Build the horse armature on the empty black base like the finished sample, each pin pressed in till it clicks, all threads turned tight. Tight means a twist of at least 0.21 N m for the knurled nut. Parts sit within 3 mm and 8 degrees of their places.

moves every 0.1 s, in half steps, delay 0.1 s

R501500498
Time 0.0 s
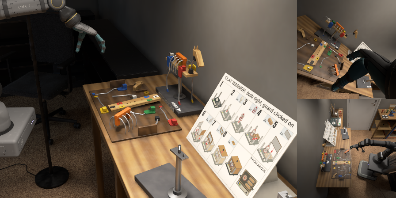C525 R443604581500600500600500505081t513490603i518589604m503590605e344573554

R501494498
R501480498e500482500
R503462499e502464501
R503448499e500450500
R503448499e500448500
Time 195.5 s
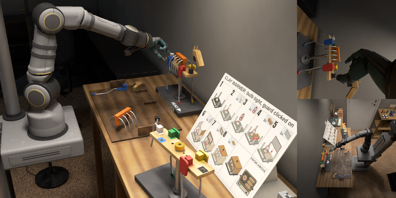C525 R517618606561579507537464586027t513512604i513566605m506536563e420563537

R464530589510520525500e529512538
R459536596511522527500e541518540
R449546599509526527500e543522545
R441554598508528526500
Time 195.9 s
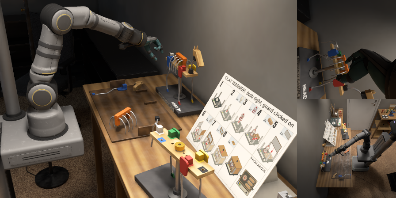C525 R510624622548587505553466577027t513512604i513566605m506536563e426566543

R432562588504528525500
R427570580501526526500
R422574574500526523500
R421576571500526523500
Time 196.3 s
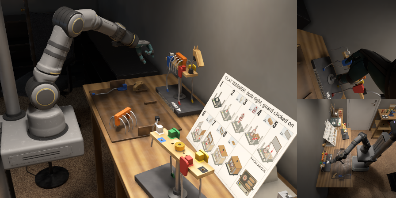C525 R498635638534594501571474566027t513512604i513566605m506536563e433570552

R419578571498526523500
R420578569497526525500
R422580568498524523500
R426578563498524523500
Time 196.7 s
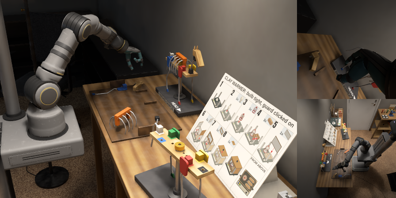C525 R483649651520598495583486554027t513512604i513566605m506536563e436579565

R435578555500520519500
R446574544500518517500
R463568531500512511500
R479556518500508506500
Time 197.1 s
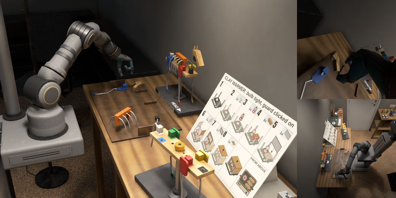C525 R471663661507599492591497542027t513512604i513566605m506536563e436590578

R488544509
R497528503
R500516500
hold
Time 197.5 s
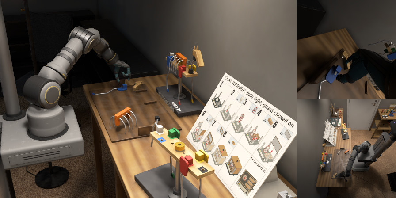C525 R467672664504600492592500539027t513512604i513566605m506536563e436596582

hold
R501500498
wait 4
R501498496
hold
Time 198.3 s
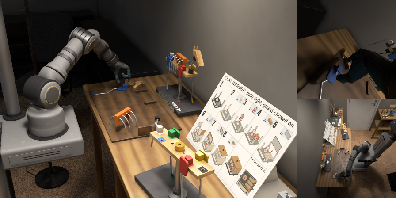C525 R467672664504600492592499539027t513512604i513566605m506536563e436596582

R501498496
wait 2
R501502498499500502500
R501506498
R501514498
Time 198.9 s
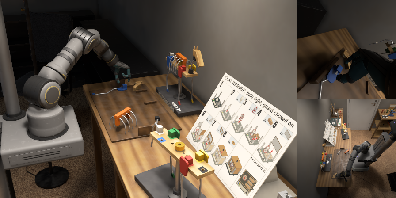C525 R467673664504600492592500539027t513512604i513566605m506536563e436596582

R499520497
R499524497
R501524498
R501518498e509514503
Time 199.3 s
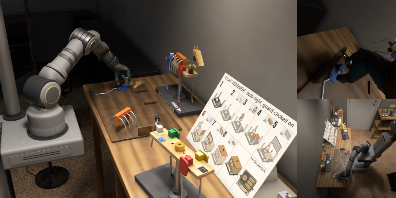C525 R467676664503600491592500539027t513512604i513566605m506536563e436597583

R503512499e508512501
R501506496e506506500
R501502498e499502502
hold
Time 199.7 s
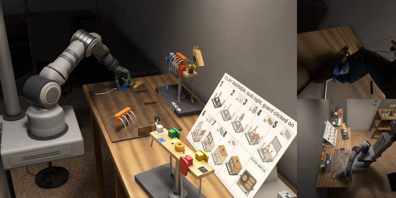C525 R467679664503600491592500539027t513512604i513566605m506536563e437599583

hold
hold
Rt500505500i500495500
hold
Rt500505500i500495500
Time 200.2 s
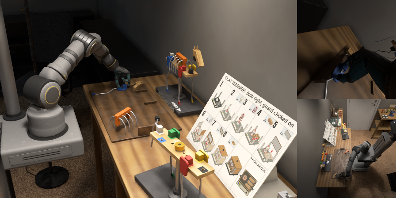C525 R467679664503600491592500539024t513514604i513564605m506536563e437599583

Rt500504500i500495500
Rt500504500i500495500
Rt500504500i500495500
Rt499500500i500499500
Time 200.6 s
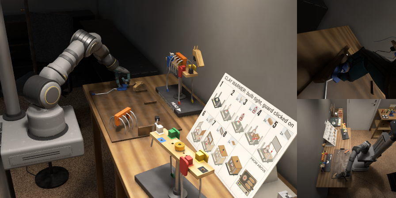C525 R467679664503600492592500539017t513518605i513559605m506536563e437599583

Rt500505499i501495499m500500499
Rt500510497i501490497m500500497
Rt501514497i501487497
Ri501488497m500500497
Rt501514497i502487497m500500497
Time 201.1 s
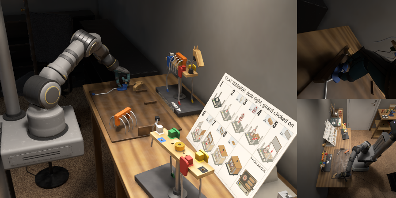C525 R467679664503600491592500539015t513519604i513558605m506536560e437599583

Rt501513497
Rm500500497
hold
hold
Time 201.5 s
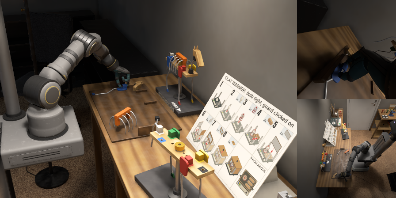C525 R467679664503600492592500539015t513520604i513558605m506536557e437599583

R501496496m500500498
R500492494500502500500
R496486488500506500500
R489482477500510500500m500501498
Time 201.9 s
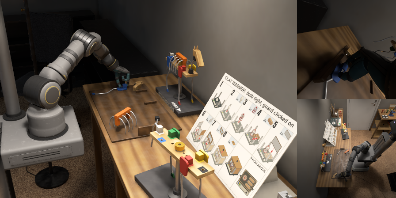C525 R467678663503600491592500538015t513520604i513558605m506536555e437598583

R479478463500518500500
R470474449500526500500
R457474436500536500500
R448474426502542501500
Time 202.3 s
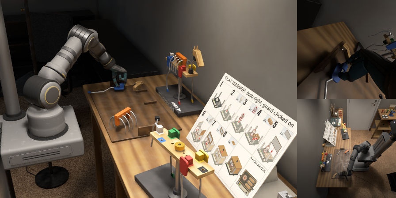C525 R463674657502600491596500527015t513520604i513558605m506537553e435593581

R444476420503546499500
R445478416501546498500
R449480418500546500500
R456482422500546500500
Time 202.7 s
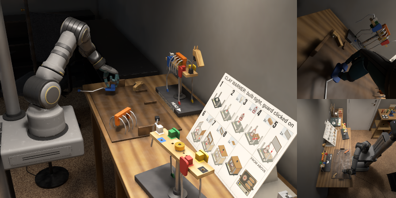C525 R453670641501600493600499498015t513520604i513558605m506537553e429583575

R473486433500548500500
R495492443500548500500
R526500456498548499500
R552508468498548499500
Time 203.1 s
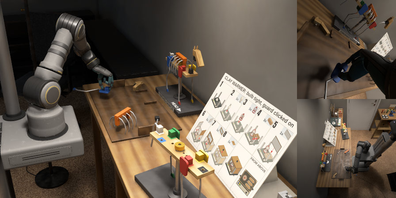C525 R449669632499600493596499473015t513520604i513558605m506537553e427580573

R573514480500546500500e537532515
R583518488500546500500
R581520489500542500500
R572522490500536500500
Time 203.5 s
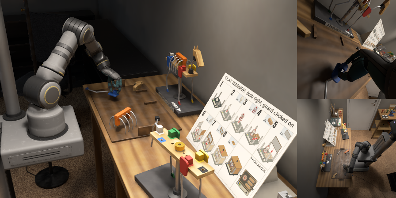C525 R462671628497600493585499447015t513520604i513558605m506537553e432584575

R554522492500526500500
R538520495500518500500
R523516496501510498500t502513497
R511510498
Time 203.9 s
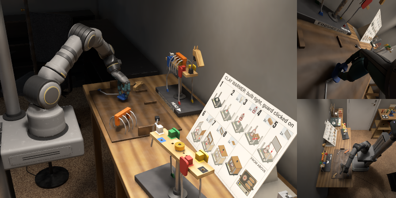C525 R471675628496600493575498434015t513520604i513558605m506537553e437591578

hold
hold
hold
R501502498499502502500
R501504498
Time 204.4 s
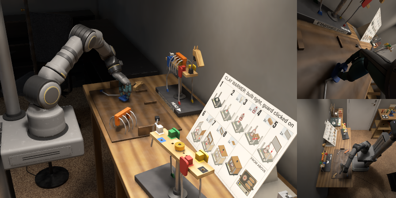C525 R471676628497600494575498433015t514520604i513557605m506537553e437592579

R501508498499502504500
R501510498498500506500
R501510498
R501506498499500504500
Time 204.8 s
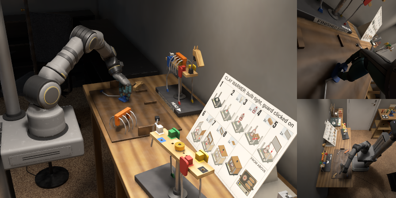C525 R471678628494600492574499433015t514520604i513557605m506537553e438593579

R503502499
hold
hold
hold
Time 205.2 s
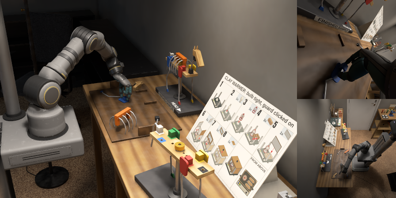C525 R471678628493599492574500433015t514520604i513557605m506537553e438594579

Rt501510498i501490497
Rt500503499i500497499
Rt500499500i500501500
Rt500499500i500501500
Rt500498500i500502500
Rt500498500i500502500
Rt500495500i500505500m500500501
Rt500497500m500499505
Rm500498506
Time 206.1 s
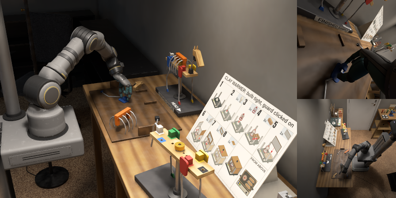C525 R471678628493599492574500433023t513515604i513563605m506537553e438594580

Rm500499506
Rm500500505
R501496498
R501490498t499500500
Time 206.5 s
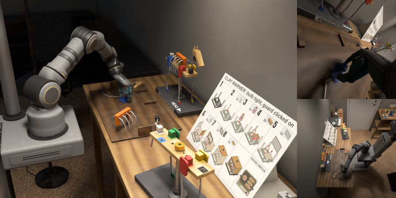C525 R471678628493599492574500433024t513514604i513565605m506536561e438594580

R501478498
R503466499
R503454499504496499500
R503448499507490498500
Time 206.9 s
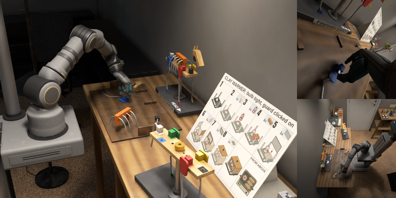C525 R471675628493599492574500433024t513514604i513565605m506536562e438593579

R503446497513484498500
R504452495518478496500
R505460493523472496500
R505468493525468494500
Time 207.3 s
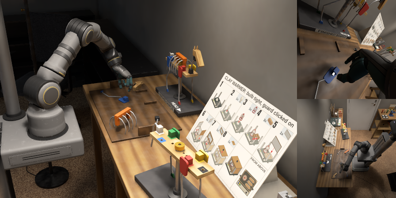C525 R472666628495600500580504441024t513514604i513565605m506536562e436585573

R505474493528466493500
R505480493528464493500
R505482493527464495500
R505486493525462496500
